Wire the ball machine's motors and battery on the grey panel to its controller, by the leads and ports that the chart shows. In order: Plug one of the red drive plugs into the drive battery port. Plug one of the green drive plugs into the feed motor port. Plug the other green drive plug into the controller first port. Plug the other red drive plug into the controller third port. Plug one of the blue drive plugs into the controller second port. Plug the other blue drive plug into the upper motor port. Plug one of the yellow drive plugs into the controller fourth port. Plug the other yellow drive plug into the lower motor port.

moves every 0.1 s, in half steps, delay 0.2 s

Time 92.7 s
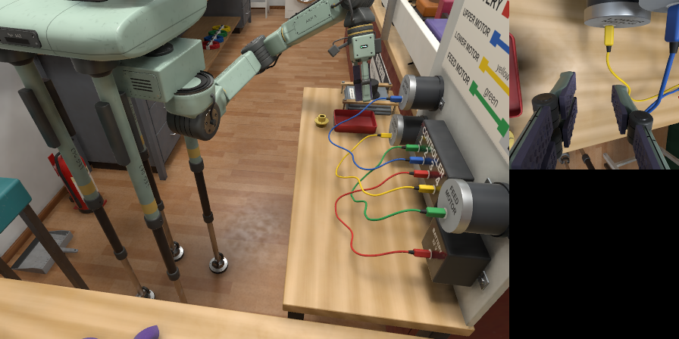C541 R568604448514591461485463408041e495596515

R446452525523500492500e454450501
R466464525519500494500e470464497
R480476517512500497500
R491486508
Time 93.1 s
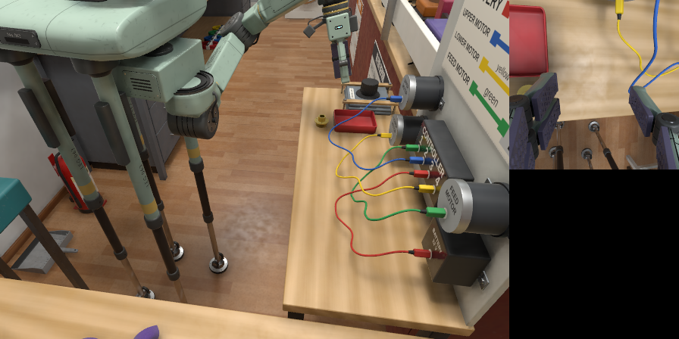C541 R554592454522595479484482403081e483584516

R498494503503500500500
hold
R500500500500500500500
hold
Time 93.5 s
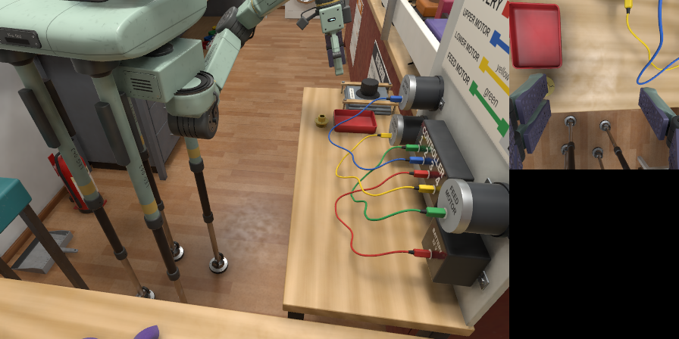C541 R553590456523596482484485402084e482582516

hold
hold
hold
hold
